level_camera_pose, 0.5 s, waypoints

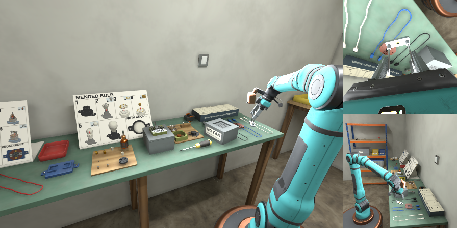R 548 390 950, -35 92 14, -28 4 -96, 62. Camera 521, 1 39 92, 100 -2 0
R637598487465592514472504404062

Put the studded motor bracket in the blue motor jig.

R608577477490593536444525421052
